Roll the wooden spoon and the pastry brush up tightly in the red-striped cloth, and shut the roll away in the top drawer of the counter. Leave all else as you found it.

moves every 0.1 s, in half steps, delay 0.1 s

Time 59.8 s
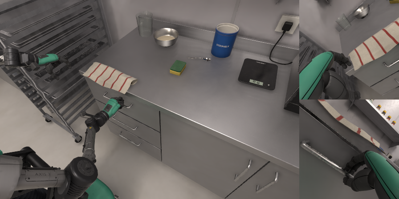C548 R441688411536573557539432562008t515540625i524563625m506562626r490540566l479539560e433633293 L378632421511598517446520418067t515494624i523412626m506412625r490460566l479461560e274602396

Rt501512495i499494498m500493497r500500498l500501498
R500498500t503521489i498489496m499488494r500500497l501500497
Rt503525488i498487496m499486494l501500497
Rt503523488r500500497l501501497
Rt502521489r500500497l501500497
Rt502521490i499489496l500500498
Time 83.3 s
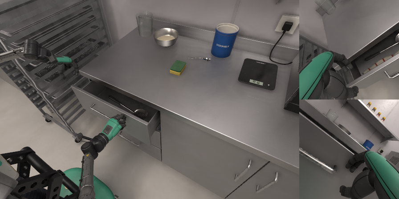C548 R449685378536574557539433563043t515517624i523577626m506574625r490541566l478539560e444626262 L385640421495600492447490416045t515483624i524423626m507423625r490460566l479461560e290603401

R545504569520500490500m501509501e483520566
R536504555513500494500e488512555
R524500537505500497500
R516498525
R513498520m500505500
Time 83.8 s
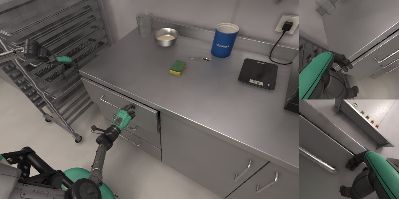C548 R460685394541562567533421552046t515517624i523577626m507579626r490541566l478539560e440631277 L385640421495600492447490416045t515483624i524423626m507423625r490460566l479461560e290603401

R514500522m500505500
R515500523m500504501
R512500518
hold
Rm500503501
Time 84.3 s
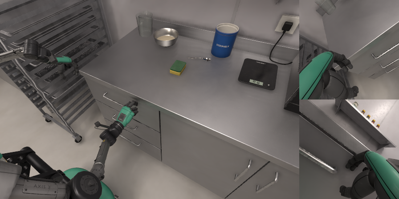C548 R463685399542562567533421552046t515517624i523577626m506579625r490541566l478539560e440631282 L385640421495600492447490416045t515483624i524423626m507423625r490460566l479461560e290603401

hold
hold
R505500504
R507500507m500503501
R507502507
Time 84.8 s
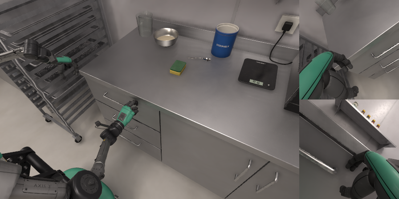C548 R463685400542561567533421552044t515517624i523576626m506577625r490541566l478539560e440631282 L385640421495600492447490416045t515483624i524423626m507423625r490460566l479461560e290603401

Rm500504501
Rm500505501
Ri501502500
R503502501
R488490477493500504500
R471476452492500505500m500505501
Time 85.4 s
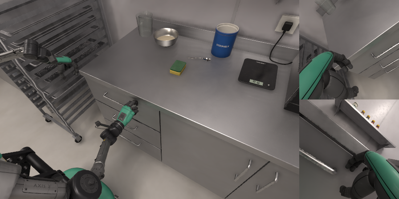C548 R463684399542561567533421552045t515517624i524577625m506578626r490541566l478539560e439631282 L385640421495600492447490416045t515483624i524423626m507423625r490460566l479461560e290603401

R460470438492500505500m500499500
R460468435492500505500m500497499
R459468433492500505500i500499500m500497499e520474439
R461470440493500504500e520472446
R476484463m500499500
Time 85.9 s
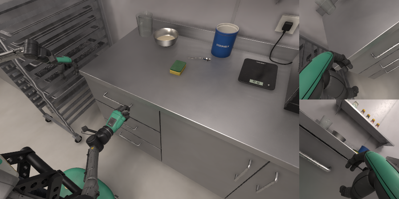C548 R452675381538569561537428558045t515517624i524577625m506578625r490541566l478539560e445625262 L385640421495600492447490416045t515483624i524423626m507423625r490460566l479461560e290603401

R491496487498500501500
R499500498
hold
hold
hold
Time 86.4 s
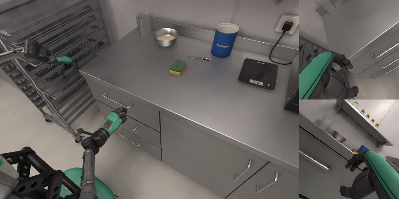C548 R451675379538570561537428559045t515517624i524576625m506577625r490541566l478539560e445624261 L385640421495600492447490416045t515483624i524423626m507423625r490460566l479461560e290603401

hold
hold
hold
hold
hold
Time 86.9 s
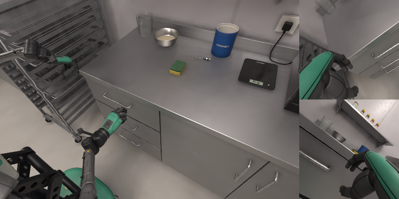C548 R450675379538570561537428559045t515517624i524576625m506577625r490541566l478539560e445624261 L385640421495600492447490416045t515483624i524423626m507423625r490460566l479461560e290603401

done
